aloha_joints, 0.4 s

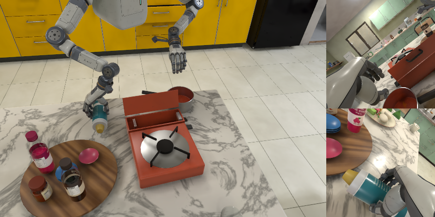R joints 16 55 -45 95 34 -96 152, 327 -374 91, 12 7 -99, -47 -88 -12, 57, tips 16 10 125, 21 82 125, 4 83 125, -12 82 122, -27 78 109. L joints 33 51 -85 118 -43 -37 93, 396 25 196, 47 -32 -82, -67 48 -57, 28, tips 15 -26 124, 21 -68 125, 4 -69 125, -13 -69 121, -28 -71 109. Torso joints 693. Camera 1134 -696 845, -57 50 -66, 65 76 2
[0.574, 0.886, -1.491, 2.057, -0.753, -0.642, 1.624, 0.29, 0.015, -0.026, 0.124, 0.021, -0.068, 0.125, 0.004, -0.069, 0.125, -0.013, -0.069, 0.121, -0.028, -0.071, 0.109, 0.282, 0.957, -0.781, 1.658, 0.591, -1.682, 2.646, 0.60, 0.016, 0.010, 0.125, 0.021, 0.082, 0.125, 0.004, 0.083, 0.125, -0.012, 0.082, 0.122, -0.027, 0.078, 0.109, 0.693]

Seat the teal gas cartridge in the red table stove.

[0.576, 0.887, -1.492, 2.059, -0.751, -0.643, 1.622, 0.29, 0.015, -0.026, 0.124, 0.021, -0.068, 0.125, 0.004, -0.069, 0.125, -0.013, -0.069, 0.121, -0.028, -0.071, 0.109, 0.352, 1.123, -0.792, 1.942, 0.636, -1.769, 2.477, 0.44, 0.018, 0.058, 0.110, 0.020, 0.055, 0.120, 0.005, 0.068, 0.122, -0.013, 0.075, 0.121, -0.027, 0.078, 0.109, 0.692]
